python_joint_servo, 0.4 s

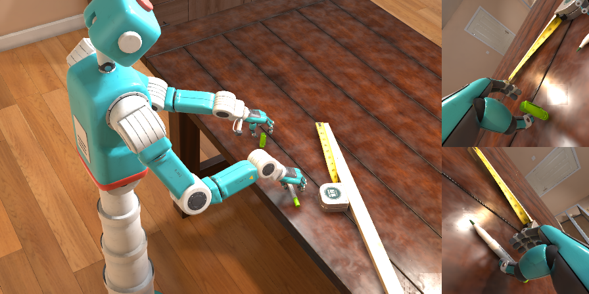R joints 18 17 -2 82 4 -53 24, 419 -237 24, 17 3 -98, 93 -33 15, 23, tips 10 15 82, 14 47 83, 3 48 83, -8 48 80, -18 49 72. L joints 41 -2 -47 64 2 -45 31, 446 -52 58, 26 -10 -96, -90 33 -27, 30, tips 10 -11 82, 15 -51 83, 4 -51 83, -6 -26 44, -14 -26 40. Torso joints 496. Camera -323 -1016 1199, 39 60 -70, 85 -53 2
right.servo_j([0.316, 0.295, -0.034, 1.438, 0.077, -0.932, 0.419])
right.gripper.move(0.023)
right.move_thumb(0.010, 0.015, 0.082)
right.move_index(0.014, 0.047, 0.083)
right.move_middle(0.003, 0.048, 0.083)
right.move_ring(-0.008, 0.048, 0.080)
right.move_little(-0.018, 0.049, 0.072)
left.servo_j([0.721, -0.029, -0.817, 1.115, 0.038, -0.788, 0.547])
left.gripper.move(0.030)
left.move_thumb(0.010, -0.011, 0.082)
left.move_index(0.015, -0.051, 0.083)
left.move_middle(0.004, -0.051, 0.083)
left.move_ring(-0.006, -0.026, 0.044)
left.move_little(-0.014, -0.026, 0.040)
torso.move(0.496)

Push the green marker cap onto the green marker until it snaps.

right.servo_j([0.365, 0.287, -0.051, 1.333, 0.088, -0.943, 0.404])
right.move_thumb(0.010, 0.014, 0.082)
right.move_little(-0.018, 0.050, 0.072)
left.servo_j([0.784, -0.038, -0.916, 0.966, 0.094, -0.722, 0.614])
left.gripper.move(0.029)
left.move_index(0.015, -0.052, 0.083)
left.move_ring(-0.007, -0.026, 0.044)
